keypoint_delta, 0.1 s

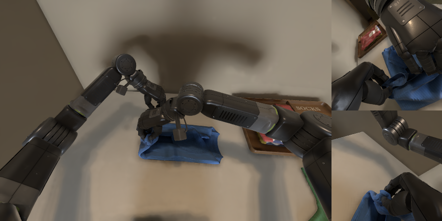R -60 434 281, -10 100 1, -99 -10 12, 0, tips 17 45 121, 21 60 125, 4 59 125, -12 55 122, -28 56 109. L -47 436 414, -3 100 0, -100 -3 9, 0, tips 17 -44 122, 22 -59 126, 4 -55 124, -13 -51 122, -27 -54 110. Base. Head 6 41. Camera 1331, -1 72 69, 100 1 0

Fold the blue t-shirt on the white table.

R521499498499501500491499501t501512495i499488496m500494497r500501500l500500500 L521498498495500500495501500t500484493i499514495m500504498r500499500l500500500 E501500
